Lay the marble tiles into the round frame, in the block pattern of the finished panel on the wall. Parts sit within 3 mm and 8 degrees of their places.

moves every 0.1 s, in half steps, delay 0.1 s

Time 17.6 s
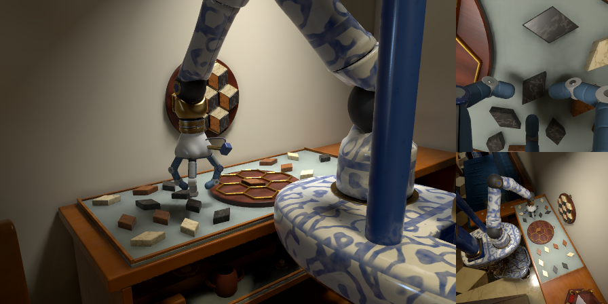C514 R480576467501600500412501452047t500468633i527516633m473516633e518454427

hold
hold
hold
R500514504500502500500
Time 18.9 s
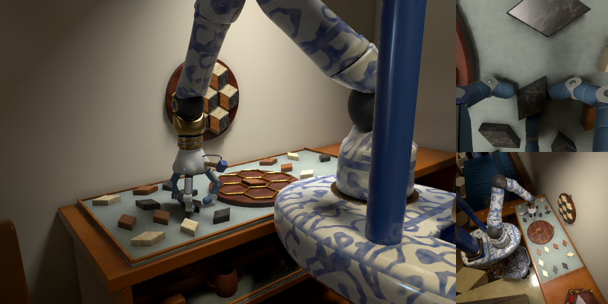C514 R479585468500600500410500456047t500468633i527516633m473516633e511459430

Rt500504500i496497500
Ri495497500m505498500
Rt500502500i499500500m501500500
Rt500504498i497498498m503498498
Rt500506497i496498497m504497497
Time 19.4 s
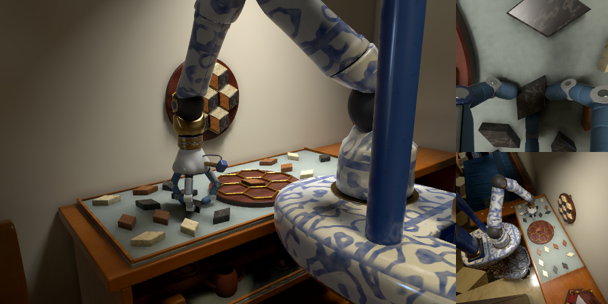C514 R479585468500600500410500456039t500471633i523513633m477514633e511459430

R500494500i496497497
R502484501t500505498
R506470502t500504499
R512458507
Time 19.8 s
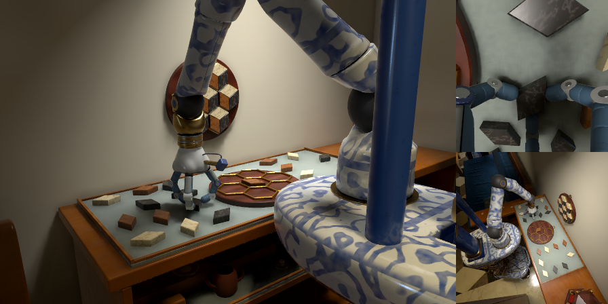C514 R479584468500600500410500456037t500473632i523514632m477514632e512458429

R526454520500506500500
R543458533500512500500
R562470548500516500500e532476511
R578480556500518500500
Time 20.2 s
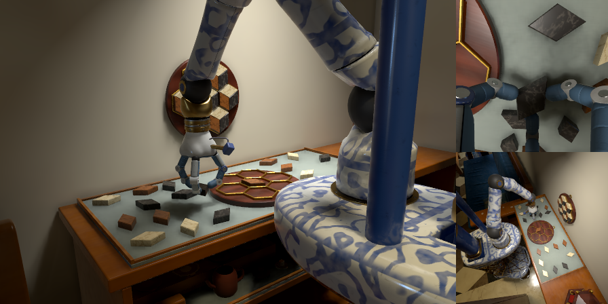C514 R484575472500600500408500460037t500473633i523514632m477514632e519452430

R587490562501518498500
R591496564501518498500
R587500562501518498500
R585500561501518498500e515496537
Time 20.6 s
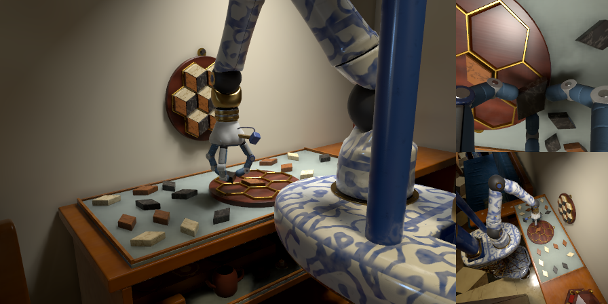C514 R502572484500600500404500473037t500473633i523514632m477514632e526448437

R578504556500518500500e509500536
R569508548500518500500
R550510536501514498500
R532508522503508499500
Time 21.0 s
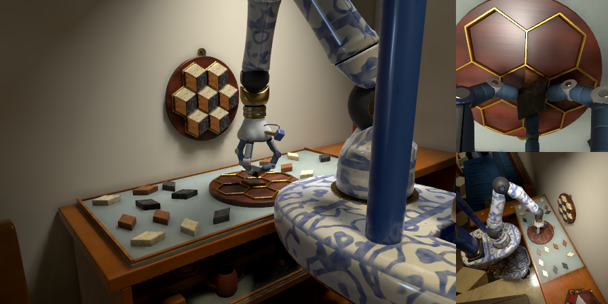C514 R519573496499600499401499486037t500473633i523514632m477514632e529448445

R515504511503504499500
hold
hold
hold
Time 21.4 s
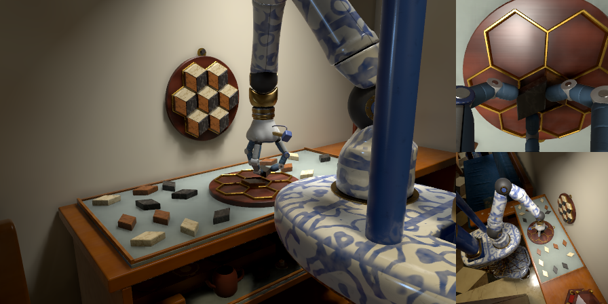C514 R524574499500600500400500490037t500473633i523514632m477514632e529449448

R499508502498502499500
R498516504499504497500i497496498m503496498
R499518502
R501514498
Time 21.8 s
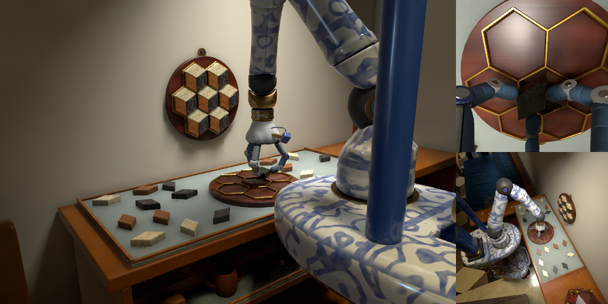C514 R524576499501600500400501492037t500473633i523514632m477514632e527450449

R499508497
R497506497t500503499i498497499m502497499
R498506495t500501500i499499500m501499500
R499504497t500499500i501500500m499500500
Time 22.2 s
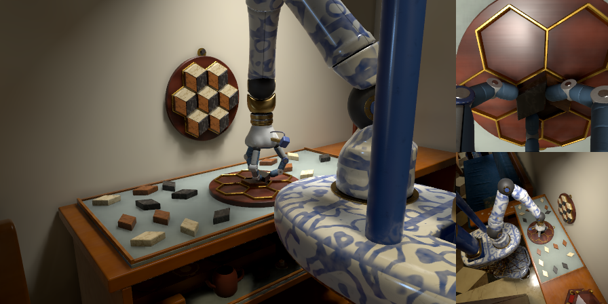C514 R523579499501600500400501492037t500473633i523513632m477514632e526451450

R500502500499500502500t500499500i501501500m499501500
R500500500t500498500i502501500m498501500
R500498500t500497500i503502500m497502500
R500494500i504502500
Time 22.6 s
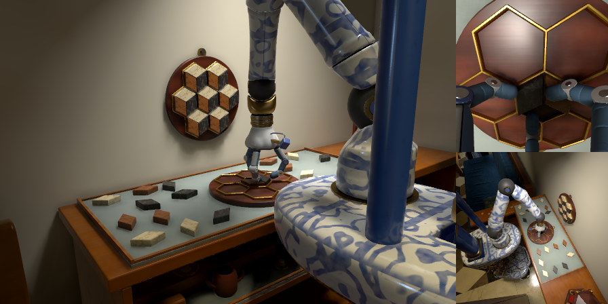C514 R523579499501600500400501492040t500471633i523514632m476514633e526451451

R500484500
R500476500
R500482500m499500500
hold
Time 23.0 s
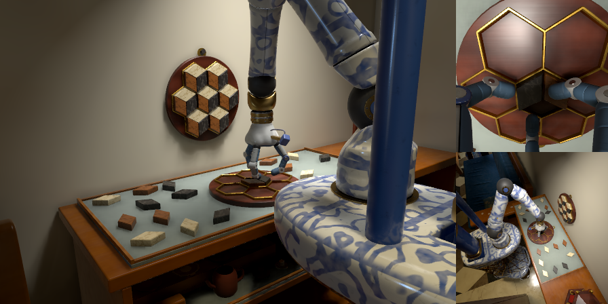C514 R523576499500600500400500492046t500469633i527515632m473516633e528450449

hold
R511494509500510500500
R527488518500520500500
R544486529500528500500e505500509
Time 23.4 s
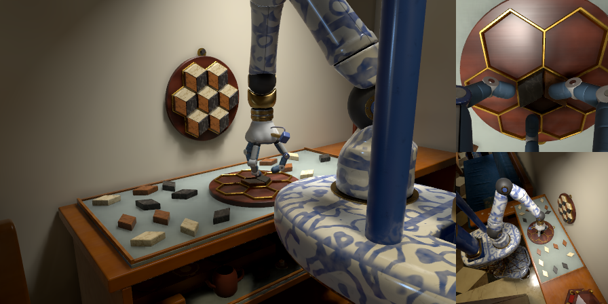C514 R524575499501600500400500495047t500469633i527516632m473516633e528449449

R556486538500534500500
R558490542500538500500
R562496543501538498500
R560500542501538498500
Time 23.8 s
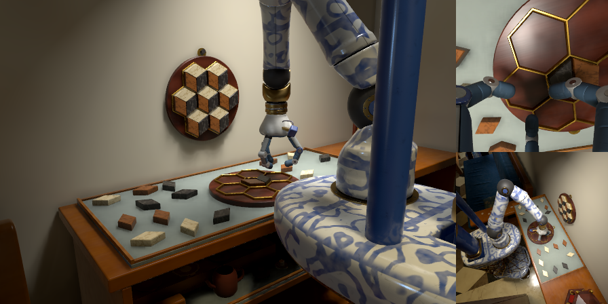C514 R535572507500600500402500519047t500469633i527516632m473516633e530450452

R558500542500538500500
R560500542500538500500e500518537
R559502540502536501500e500520537
R552508537502536501500
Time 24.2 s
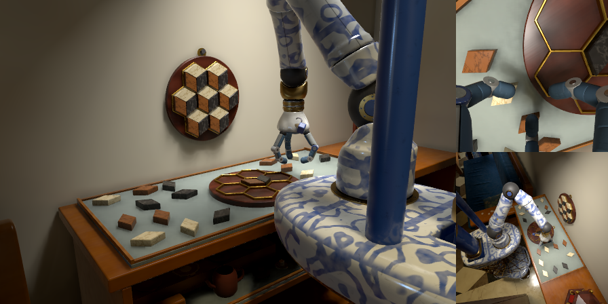C514 R548572516500600499411501546047t500469633i527516632m473516633e531453460

R545516532501534498500
R534520523501526498500
R522520514502518501500
R512512507502510501500
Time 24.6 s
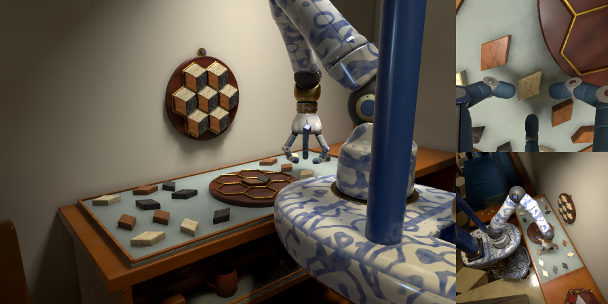C514 R558575522500600500425501566047t500469633i527516632m473516633e531458469

hold
hold
hold
R497516497
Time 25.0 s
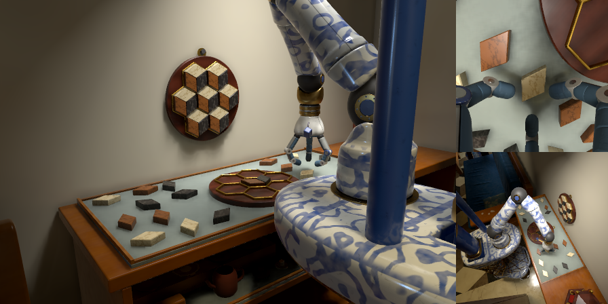C514 R559577523500600500428500570047t500469633i527516632m473516633e531459470

R493530495500502500500
R495534496
R499528497
R501520498
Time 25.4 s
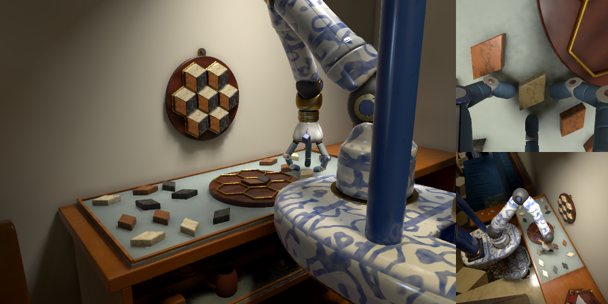C514 R558582523500600500429500570047t500469633i527516632m473516633e531461473

R500512500
hold
R500500500
Rt500502500i498499501m503499500
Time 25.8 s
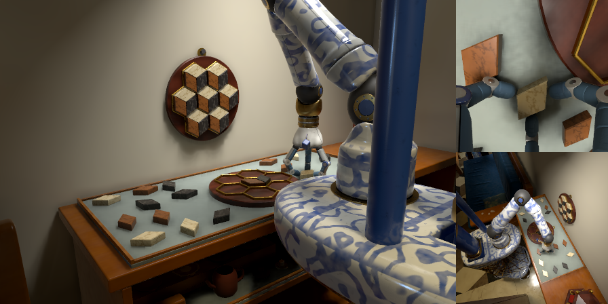C514 R558585522500600500429500570047t500469633i527516632m473516633e531463475

Rt500504500i496498501m505497500
Rt500504499i496498500
Rt500504500i495497500m504497500
Rt500501500i495497500m500500499
Rt500503499i498499499m502498499
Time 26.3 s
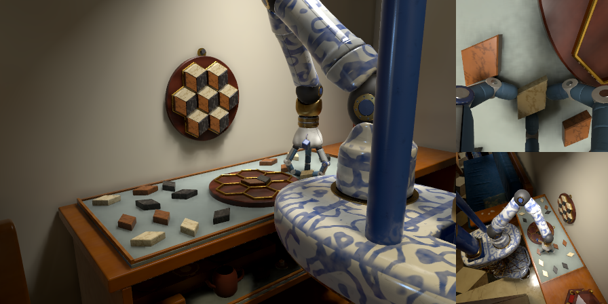C514 R558585522500600500429500570039t500472633i524514633m477514633e531463475

Rt500505497i496497497m505497497
Rt500504498i498498497m504497498
Ri498498498
R500494500t500503499
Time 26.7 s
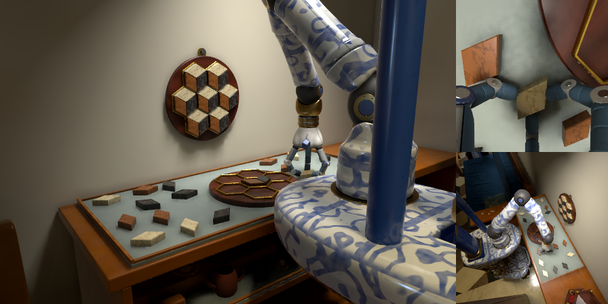C514 R558585522500600500429500570037t500473633i523514633m477513633e531463475

R500484500
R496470498
R490460494e491482470
R475454487500502500500
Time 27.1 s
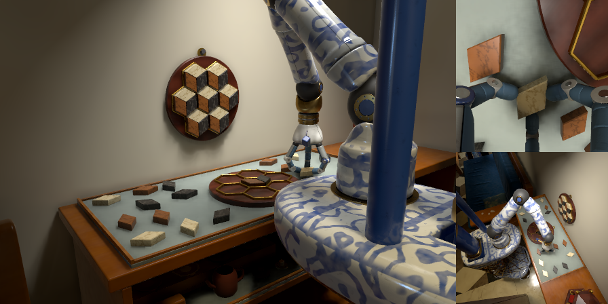C514 R558583522500600500429500570038t500473633i523514632m477514632e531461472

R458458480500506500500t500504498i497497498
R438470472498508499500i496497498m504497498
R422482463498508499500
R415492460500508500500e467494443
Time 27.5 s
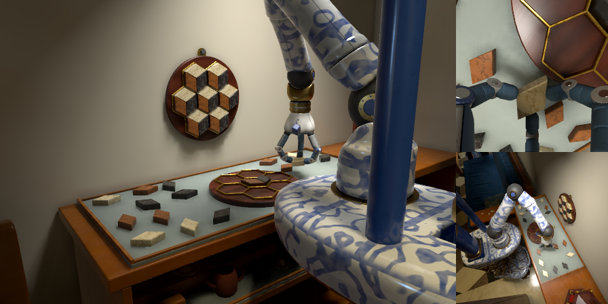C514 R549573518500600500431500573037t500473633i523514632m477514632e528456462

R417498461500510500500m504496498e468500448
R417500461500510500500e471502451
R417500461499510502500e472504452
R425504462499508502500
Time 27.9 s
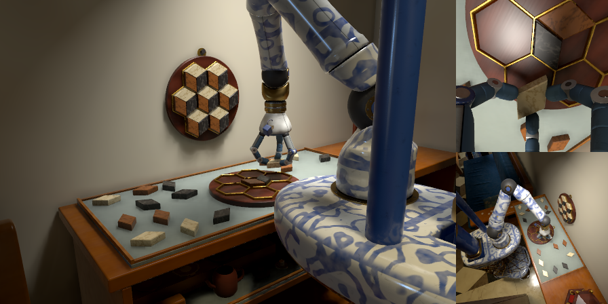C514 R534572511501600500436500577037t500473633i523514632m477514632e521455450

R437508469499508502500
R453508478499506502500
R469508485500504500500
R485506494500502500500
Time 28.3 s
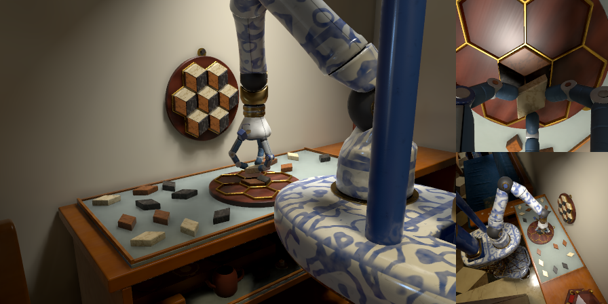C514 R517574504500600500441500581037t500473633i522514632m478513633e516457443

hold
Ri498496498
hold
R500498500499500502500
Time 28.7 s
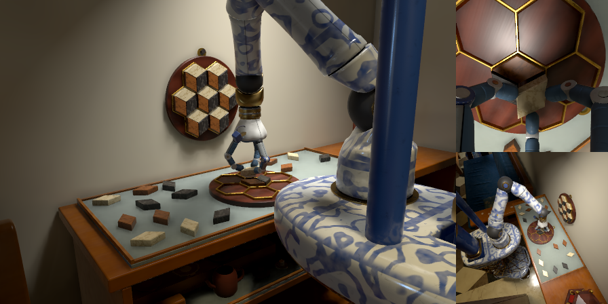C514 R515575503500600500442500582037t500473633i522514632m478513633e515458442

R501498503496498505500
R500500504493498506500
R500506504496498505500
R500512500
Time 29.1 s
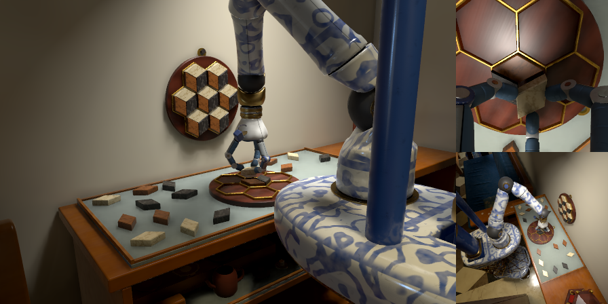C514 R516574503498600498442500581037t500472633i522513632m478513633e516457445

R500514500
R500512500
R502510496
R504508495t500503499i499497499m502497499
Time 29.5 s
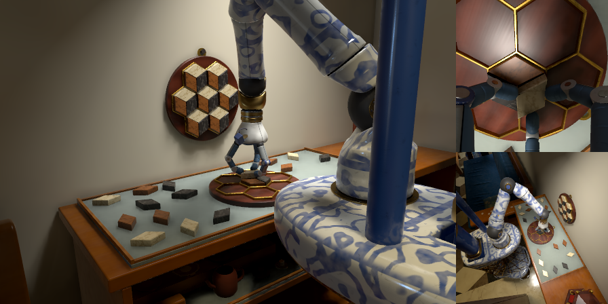C514 R515577503497600497441501581037t500472633i522513632m478513633e516458447

R503506497t500501500i500499500m501499500
Rt500499500i501500500m499500500
R502502496t500498500m499501500
Rt500497500i502501500m498501500
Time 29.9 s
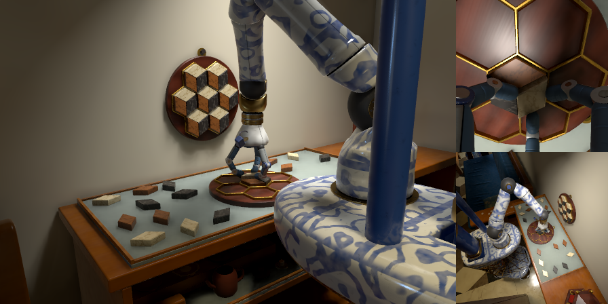C514 R516579503497600497441500581037t500472633i523514632m478514633e515459447

R500498500t500497500i503501500m497501500
R500494500t500497500i504502500m496502500
R500484500
R502478501t500499500e501494487
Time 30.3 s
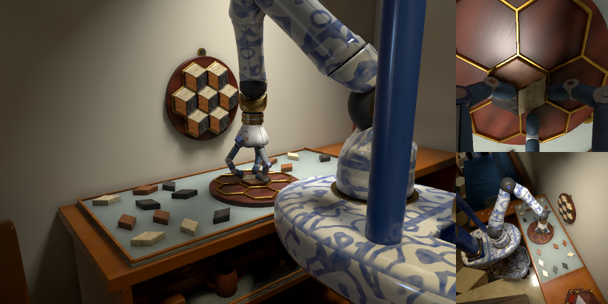C514 R516578503497600497441500581044t500469633i525515632m475515633e516458447

R502484501i501500500m499500500e499498491
hold
hold
hold
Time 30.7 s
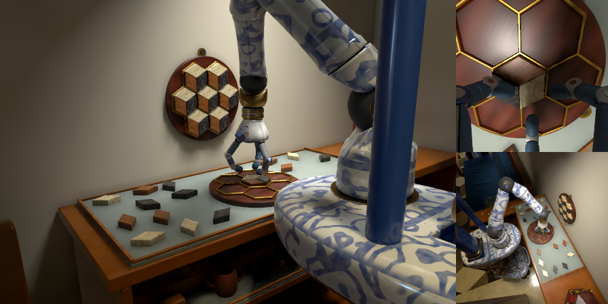C514 R516575503497600497441500581047t500468633i527516632m473516633e516457445

R514494514500498500500
R532488533500496500500
R552486552501492498500
R565486564501490498500
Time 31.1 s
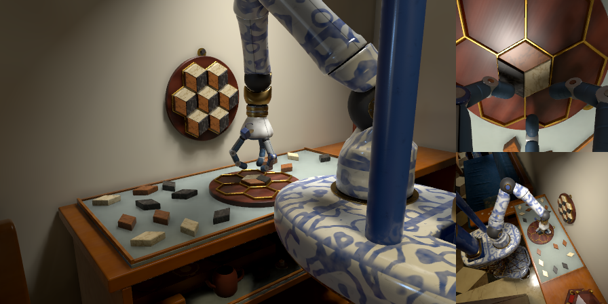C514 R521574507497600497439500579047t500468633i527516632m473516633e517457448

R571492569501490498500e516512556
R573498569501492498500e514518560
R573500569503492499500e520520562
R573500569503490499500e524520562
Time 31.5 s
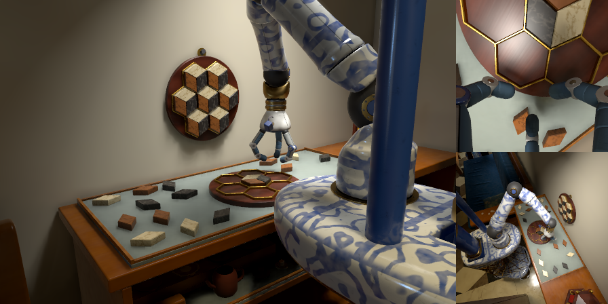C514 R536572522498600497434501575047t500468633i527516632m473516633e521459460

R571498569503490499500e527522561
R570500570503492499500e529524560
R571500569503492499500e534528560
R571500569503490499500e536528558
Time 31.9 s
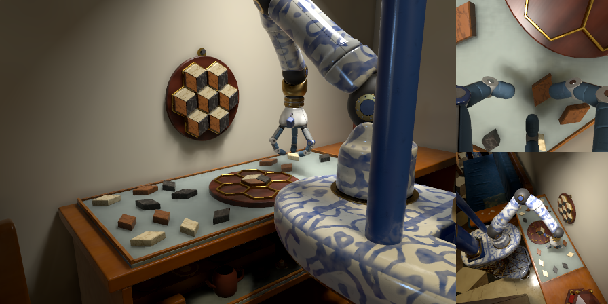C514 R551572537499600498429501570047t500468633i527516632m473516633e527464473

R571500569503490499500e539530557
R571500569503492499500e542534556
R571500569503492499500e545536553
R569502568503490499500e549538553
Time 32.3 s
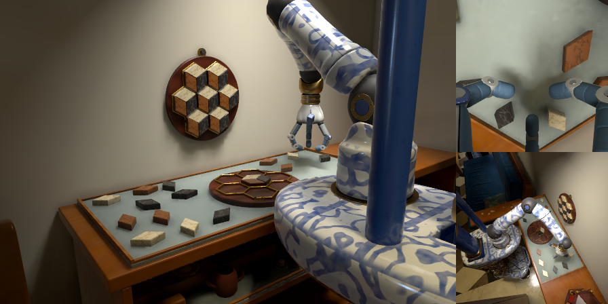C514 R567572552499600498424501565047t500468633i527516632m473516633e536471486

R563510561503490499500e549538549
R554520553502492501500e543540542
R540522538502494501500
R527522524503496499500
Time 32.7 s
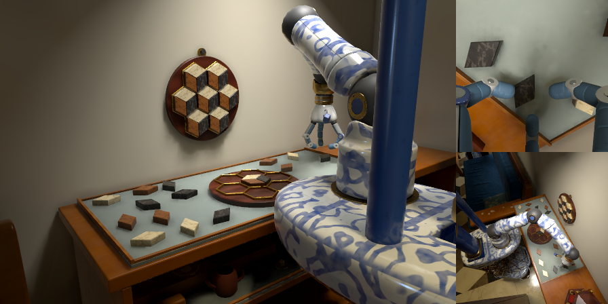C514 R580575564500600499420501560047t500468633i527516632m473516633e546480497

R512512512
hold
hold
R498500499
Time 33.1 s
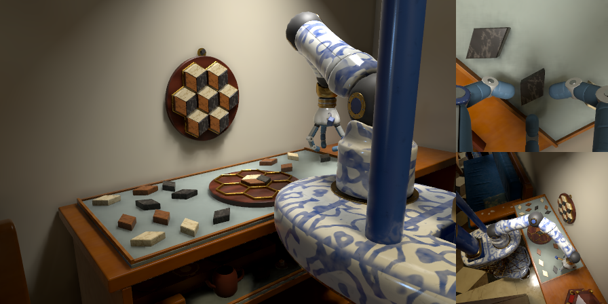C514 R583577567500600500419500559047t500468633i527516632m473516633e549484500

hold
hold
R499514502
R501530503
R502534501
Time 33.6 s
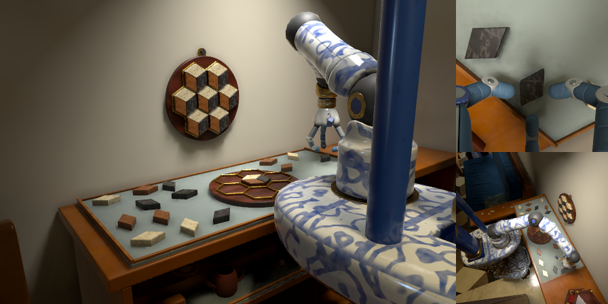C514 R582578567500600500419500559047t500468633i527516632m473516633e549484500

R500528500
R500520500
R500512500
hold
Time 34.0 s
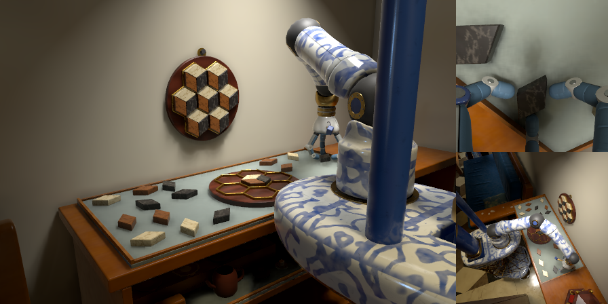C514 R582585567500600500419500559047t500468633i527516632m473516633e549487502

hold
hold
Rt500504500i496498500m505497500
hold
Rt500504500i496498500
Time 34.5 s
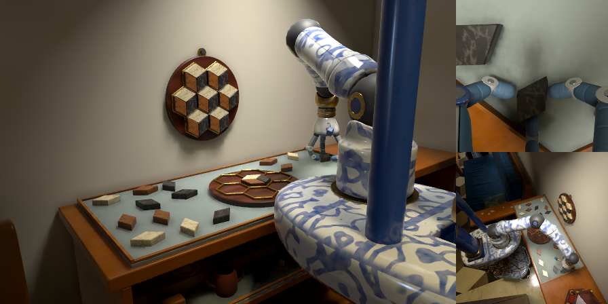C514 R582585567500600500419500559046t500469633i527516632m474516633e549488502

Rt500504500i496497500m505497499
Rt500502500i499499500m501499499
Rt500504498i497498498m504497497
Ri496497497m505497497
hold
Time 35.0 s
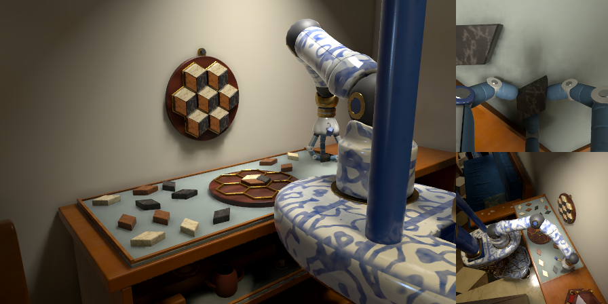C514 R582585567500600500419500559038t500472633i524514633m477514633e549488502

R500496500t500504498
R500488500
R499476497
R496464494
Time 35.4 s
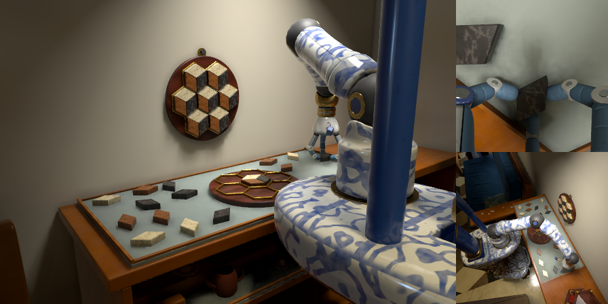C514 R582584567500600500419500559037t500473633i523514632m478514633e549487501

R487456484500496500500
R476456468500488500500e476458470
R463462452500480500500e467450460
R451472434500476500500e462444450
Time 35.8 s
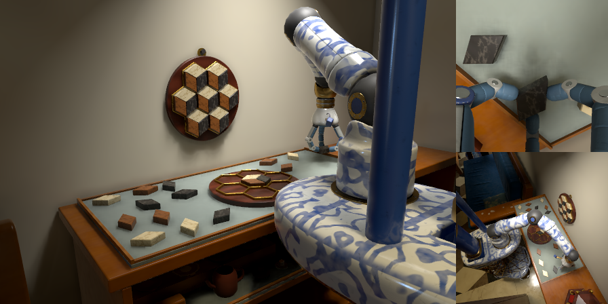C514 R580576563500600500417500555037t500473633i523514632m478514633e546480497

R445484425500474500500
R442492422498474499500
R442498422498474499500
R442500422498474499500
